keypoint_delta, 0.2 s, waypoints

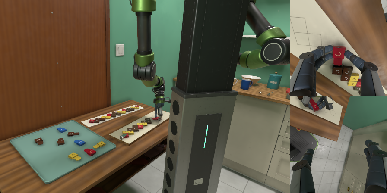R 333 326 1127, -17 83 53, 26 -48 84, 126, tips 0 -75 146, 12 74 147, -12 74 147. L 116 530 1176, 0 100 0, 16 0 -99, 28, tips 0 23 145, 12 -23 146, -12 -22 146. Base. Camera 570, 1 31 95, 100 -5 0

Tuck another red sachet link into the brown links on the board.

R500500500500500500500500500i500500500m500500500 L494507499498501515503500486t500495499i500504499m500504499 B500500500
